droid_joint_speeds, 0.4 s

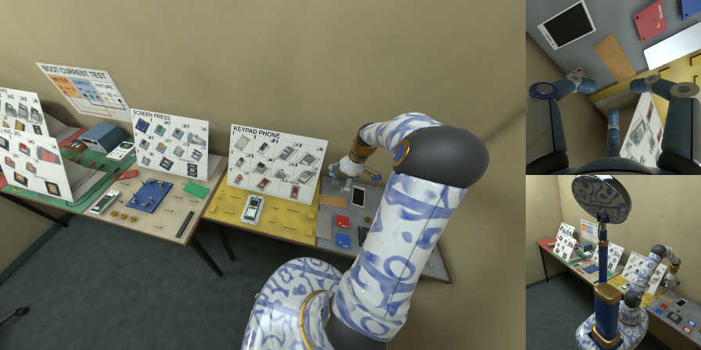R joints 5 28 2 98 0 52 -125, 539 -26 135, 3 1 -100, -52 85 -1, 51, tips 0 -34 134, 29 17 134, -29 16 134. Torso joints 529. Base. Camera 14 171 727, 62 17 -77, 27 -96 0

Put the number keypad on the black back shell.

[0.02, 0.68, 0.01, -0.65, -0.03, -0.03, -0.01, 0.64, 0.000, 0.000, 0.000, 0.000, 0.000, 0.000, 0.000, 0.000, 0.000, 0.000, 0.000, 0.000, 0.000]
